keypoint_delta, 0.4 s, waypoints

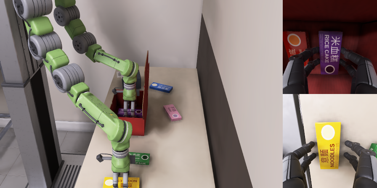R -76 912 840, 0 100 0, 1 0 100, 79, tips 18 -47 146, 18 47 146, -18 47 147, -18 -48 147. L -58 909 1322, 0 100 0, 8 0 100, 50, tips 18 33 146, 18 -33 146, -18 -33 146, -18 33 146. Base. Camera 929, 0 52 86, 100 0 0

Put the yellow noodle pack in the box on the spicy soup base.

R500500499501500532499500471t500514500i500486500m500486500r500514500 L500500500500499504500499495t500503500i500497500m500497500r500503500 B500500500
